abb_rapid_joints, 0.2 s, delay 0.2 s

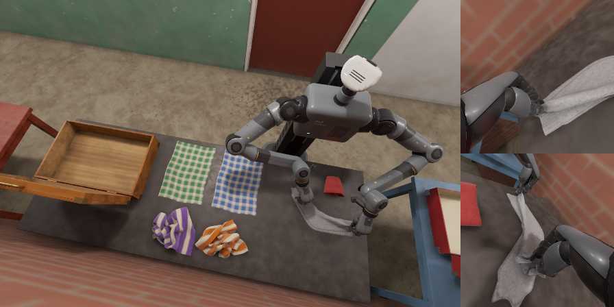R joints 45 58 -87 136 8 -62 74, 400 -15 813, 5 3 -100, 85 53 6, 0, tips 15 38 123, 23 45 123, 6 50 125, -13 48 121. L joints 16 74 -47 126 21 -55 68, 514 248 813, 4 0 -100, -100 3 -4, 0, tips 15 -40 124, 24 -52 125, 6 -52 125, -13 -47 121. Torso joints 615. Base. Camera 710 -406 1999, -39 -4 -92, -16 99 3
T_ROB_R: MoveAbsJ [45.1,58.0,-86.7,136.0,7.5,-61.9,74.3], vmax, fine, tool0;
T_ROB_R: g_MoveTo 0.0;
T_ROB_R: Set_thumb [14.8,37.5,122.8];
T_ROB_R: Set_index [23.3,45.5,123.2];
T_ROB_R: Set_middle [5.6,49.6,125.5];
T_ROB_R: Set_ring [-12.6,47.6,120.9];
T_ROB_L: MoveAbsJ [15.6,74.2,-46.7,126.1,21.4,-54.6,67.8], vmax, fine, tool0;
T_ROB_L: g_MoveTo 0.0;
T_ROB_L: Set_thumb [15.0,-40.0,124.3];
T_ROB_L: Set_index [23.9,-51.5,125.2];
T_ROB_L: Set_middle [5.6,-52.0,125.0];
T_ROB_L: Set_ring [-12.6,-47.4,121.1];
Set_torso [614.6];
Set_base [0.0,0.0,0.0];

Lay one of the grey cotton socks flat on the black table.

T_ROB_R: MoveAbsJ [41.8,55.7,-88.3,132.3,2.7,-60.2,75.1], vmax, fine, tool0;
T_ROB_R: Set_thumb [23.4,76.2,100.4];
T_ROB_R: Set_index [21.6,23.6,110.3];
T_ROB_R: Set_middle [5.6,34.9,117.0];
T_ROB_R: Set_ring [-13.0,47.5,120.9];
T_ROB_L: MoveAbsJ [12.9,71.9,-48.0,123.4,16.9,-52.2,68.6], vmax, fine, tool0;
T_ROB_L: Set_thumb [23.9,-83.9,98.8];
T_ROB_L: Set_index [21.9,-24.3,110.5];
T_ROB_L: Set_middle [5.6,-37.9,117.1];
T_ROB_L: Set_ring [-13.0,-47.3,121.1];
Set_base [0.2,0.0,0.0];
